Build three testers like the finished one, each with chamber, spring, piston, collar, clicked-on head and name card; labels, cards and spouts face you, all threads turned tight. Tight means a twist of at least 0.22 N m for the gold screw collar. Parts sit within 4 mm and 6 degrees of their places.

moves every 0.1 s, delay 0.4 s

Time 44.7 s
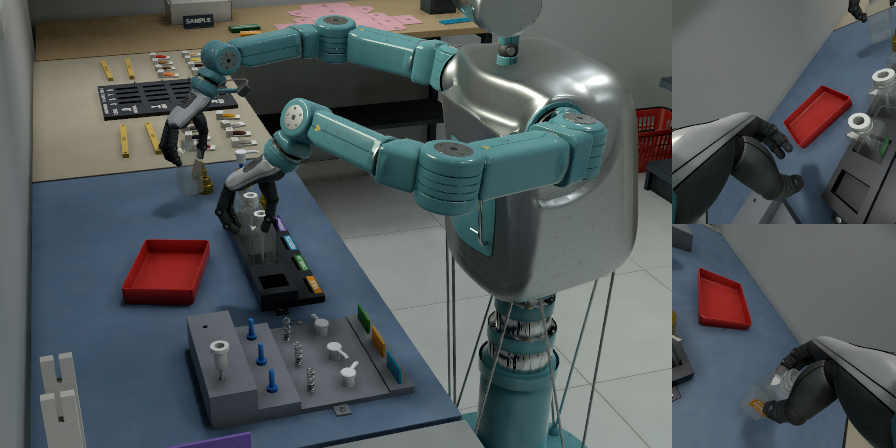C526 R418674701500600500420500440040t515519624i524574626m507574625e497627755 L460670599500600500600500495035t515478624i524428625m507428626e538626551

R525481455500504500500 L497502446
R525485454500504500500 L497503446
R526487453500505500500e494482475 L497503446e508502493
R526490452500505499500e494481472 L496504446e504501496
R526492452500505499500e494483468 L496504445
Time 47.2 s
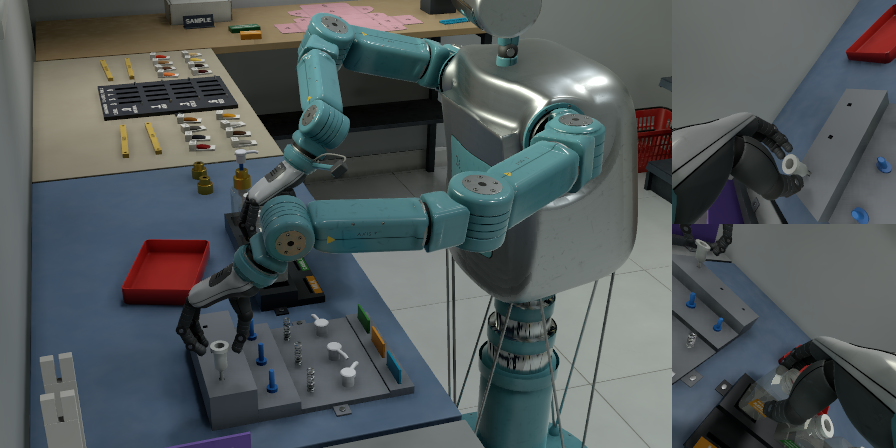C526 R468679610500600500404500471040t515519624i524574626m507574625e492612688 L455680524500600500600500495035t515478624i524428625m507428626e547635541

R500499501
hold
hold
R501500500501500500500
hold
hold
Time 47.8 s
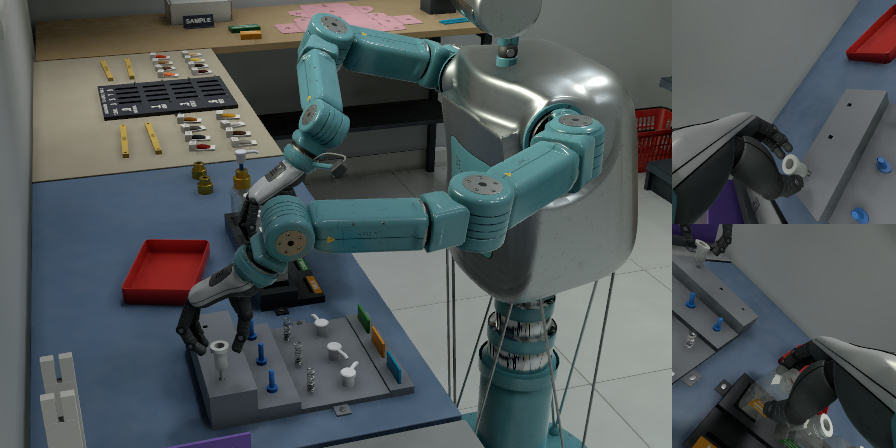C526 R468679610500600500404500471040t515519624i524574626m507574625e492612689 L455680525500600500600500495035t515478624i524428625m507428626e547635541

R499501500499501501500
R499502500
R500504500499500500500
R500507500
R500512500
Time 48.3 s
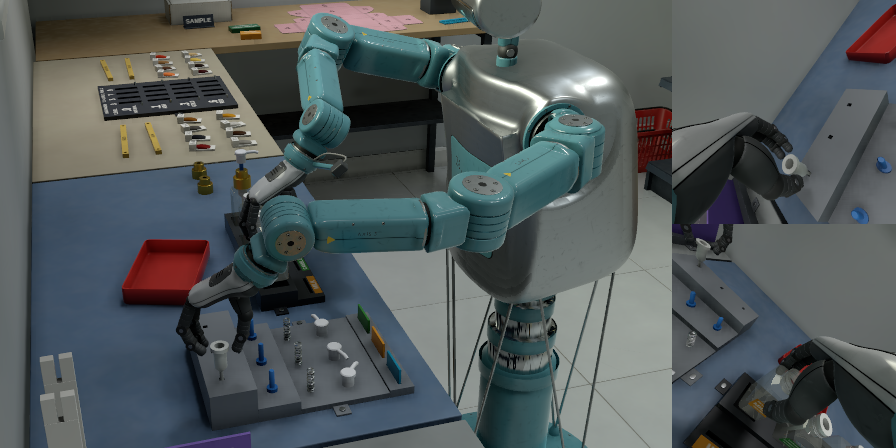C526 R468679610500600500404500471040t515519624i524574626m507574625e492612689 L455680525500600500600500495035t515478624i524428625m507428626e547635541

R500515499
R500516499
R500514500
R500509501
hold
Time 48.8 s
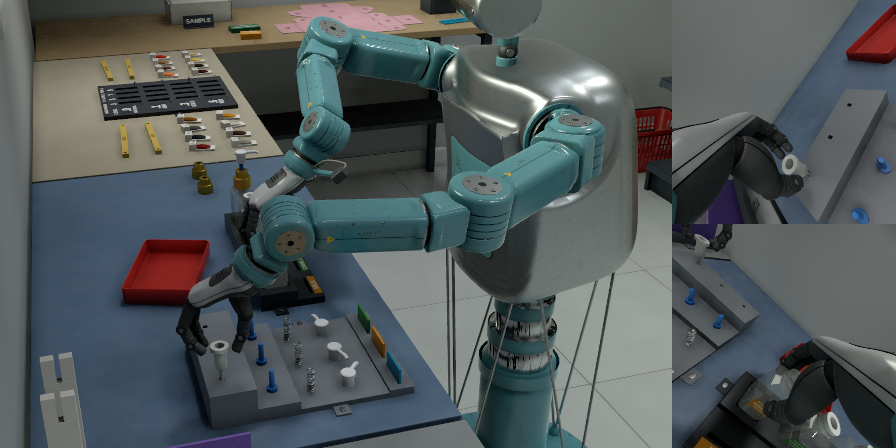C526 R468683610500600499404500472040t515519624i524574626m507574625e492614689 L455680525500600500600500495035t515478624i524428625m507428626e547635541

R500500500
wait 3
R500501500t501513498i499493499m500494499 Lt500496500i500505500m500506500
Rt499500500i500499500m500499500 L500501501
Rt500499500i500501500m500501500 Lt500496500i500505500m500506500
Rt500499500i500502500m500502500 Lt500497500i500505500m500506500
Rt500499500i500502500m500502500 Lt500497500i500505500m500506500
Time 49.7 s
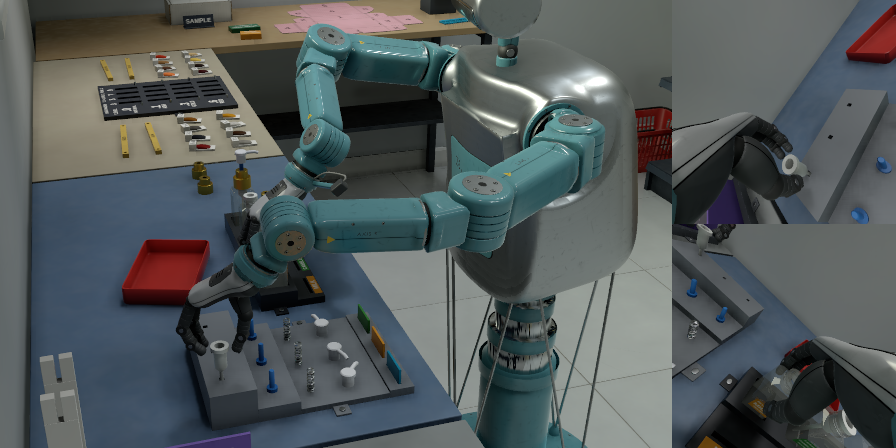C526 R468688610500600499404500472040t515519624i524574626m507574625e491617688 L455680525500600500600500495035t515478624i524428625m507428626e547635541

R500500500t500498500i500503500m500503500 Lt500497500i500505500m500506499
R500493500t500494500i500505500m500505500 Lt500501500i500505500m500500499
R500486500t500496500 Lt500499500i499501500m500502499
R500480500 Lt500493499i499502499m500504499
R500476500e503486502 L500499500t501488497i499503498m499506498
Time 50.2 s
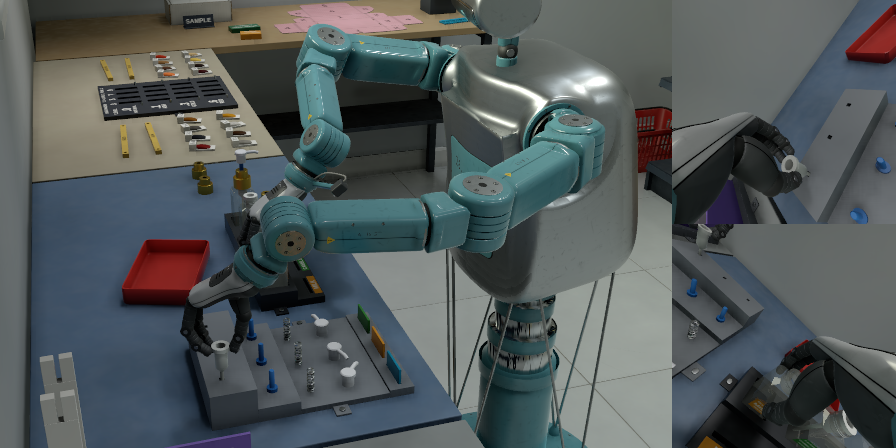C526 R468688610500600499404500472045t515516625i524576626m507577626e491617688 L455680525500600500600500495022t515473624i524436625m507437626e547635541

R500474500e504484501 L500492500
R500474502 L500484500i499505499m500506498
R499474514500497500500 L500475500t500491498m500506498
R497473528500495500500 L500469501
R496476541500493500500 L501468509
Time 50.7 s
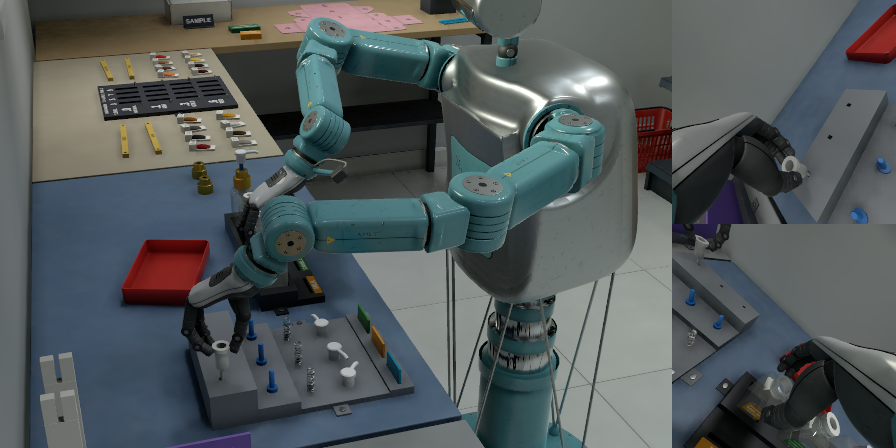C526 R468680610500600499404500471054t515512625i524581626m507581626e492613689 L455680525500600500600500495020t515473624i524438625m507438626e547635541

R496481549500491500500e497486557 L503470519
R496485552501490499500 L506476532
R496487552501490499500 L508481544
R496488552500489500500 L508484550t500488497i499505498m500506498e512490493
R496489553500488500500 L508486552t500487497i499506498m500507498
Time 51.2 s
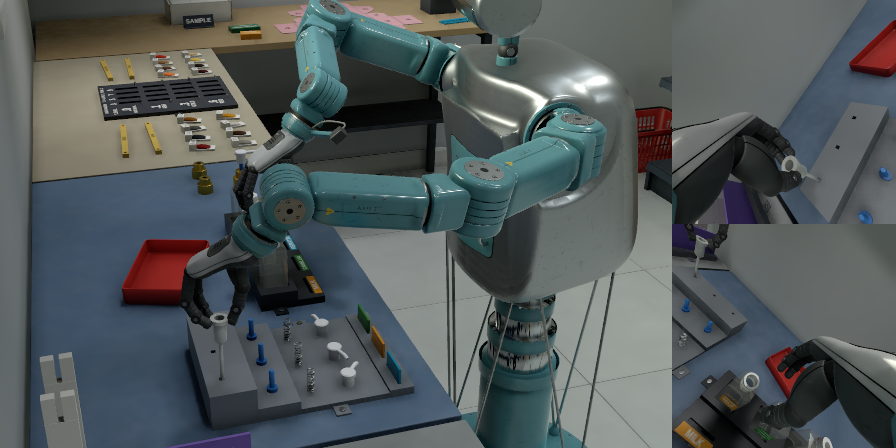C526 R467667620500600499406499465054t515512625i524581626m507581626e491605702 L455667526500600500600500495019t515473624i524439626m506439626e547629541

R495490554501488499500e516506558 L508487552t501486496m500507497
R495490553501488499500 L508488552
R495490553501488500500 L508489552
R496491553501487500500 L508490552t501487497i499506498
R495492553501487500500 L508490552
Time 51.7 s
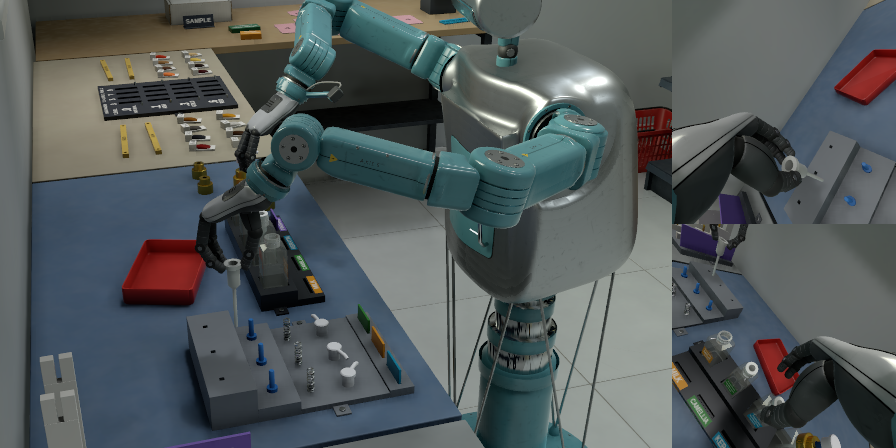C526 R465660648500600499415499447054t515512625i524581626m507581626e493605735 L458657549500600499600500495019t515473624i524439625m506439626e552624538

R495493553500487500500e527518539 L509490553e489487511
R496494554500487500500e528517534 L509491553e487487514
R496493554501487500500 L508492552e485488517
R495494554501488500500 L508495551e483488520
R495495553501489500500 L507497548
